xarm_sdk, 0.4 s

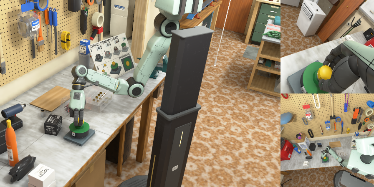R 124 499 116, 0 0 -100, -82 58 0, 40, tips 19 26 148, 30 84 149, 8 86 149, -14 51 68. Base. Camera -1136 1157 1128, 66 -56 -50, -60 -80 10
arm.set_servo_cartesian([124.3, 498.7, 115.9, 179.9, 0.3, -125.3])
arm.set_gripper_position(294)
arm.move_thumb(19.1, 26.1, 148.4)
arm.move_index(30.3, 84.3, 149.5)
arm.move_middle(7.5, 85.8, 149.2)
arm.move_ring(-13.6, 51.3, 67.6)
base.move(0.0, 0.0, 0.0)

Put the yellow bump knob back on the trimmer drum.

arm.set_servo_cartesian([126.7, 496.6, 114.0, 180.0, 0.1, -125.3])
arm.set_gripper_position(183)
arm.move_thumb(20.2, 40.1, 145.4)
arm.move_index(29.3, 78.3, 148.5)
arm.move_middle(7.6, 78.6, 147.2)
arm.move_ring(-13.6, 50.7, 67.6)
